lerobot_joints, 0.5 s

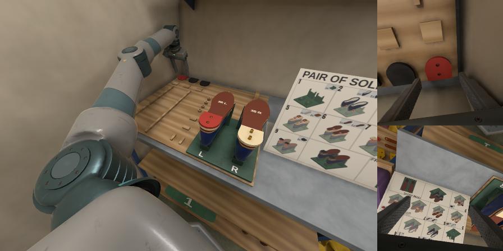R joints 119 59 -61 136 -67 95 -122, 413 -219 258, 48 26 -84, -47 88 0, 128. L joints 101 53 -91 35 88 -77 -4, 756 723 64, 37 10 -92, -25 97 1, 83. Torso joints 532. Base. Camera 115 57 412, 53 49 -69, 68 -73 0
{"right_j1.pos": 118.9, "right_j2.pos": 58.6, "right_j3.pos": -60.9, "right_j4.pos": 136.4, "right_j5.pos": -66.9, "right_j6.pos": 94.8, "right_j7.pos": -122.4, "right_grip.pos": 100, "left_j1.pos": 100.6, "left_j2.pos": 52.8, "left_j3.pos": -90.6, "left_j4.pos": 34.9, "left_j5.pos": 88.4, "left_j6.pos": -76.8, "left_j7.pos": -4.1, "left_grip.pos": 65, "t1.pos": 532.4, "forward.pos": 0.0, "left.pos": 0.0, "turn_left.pos": 0.0}

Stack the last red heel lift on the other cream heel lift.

{"right_j1.pos": 118.9, "right_j2.pos": 58.6, "right_j3.pos": -60.9, "right_j4.pos": 136.4, "right_j5.pos": -66.9, "right_j6.pos": 94.8, "right_j7.pos": -122.4, "right_grip.pos": 100, "left_j1.pos": 97.9, "left_j2.pos": 54.1, "left_j3.pos": -89.8, "left_j4.pos": 37.2, "left_j5.pos": 88.6, "left_j6.pos": -74.8, "left_j7.pos": -3.1, "left_grip.pos": 65, "t1.pos": 532.4, "forward.pos": 0.1, "left.pos": -0.2, "turn_left.pos": 0.0}
